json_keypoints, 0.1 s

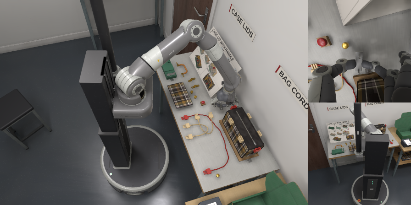R 622 129 861, 0 0 -100, 100 1 0, 12, tips 0 -21 158, 30 113 166, 0 15 160, -30 113 166. Base. Camera 189 -691 2164, -1 54 -84, 100 1 -1
{"arm": {"points": [622.6, 128.9, 981.2, 606.1, 128.4, 861.2, 638.6, 128.7, 861.2], "thumb": [0.0, -20.6, 157.9], "index": [30.3, 112.9, 165.6], "middle": [0.0, 15.1, 160.3], "ring": [-30.3, 112.9, 165.7]}, "base": [0.0, 0.0, 0.000]}

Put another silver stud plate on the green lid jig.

{"arm": {"points": [588.7, 131.1, 1009.1, 578.4, 130.2, 889.1, 598.4, 131.1, 889.0], "thumb": [0.0, -18.7, 157.0], "index": [30.3, 113.0, 165.5], "middle": [0.0, 12.2, 159.0], "ring": [-30.3, 112.9, 165.6]}}
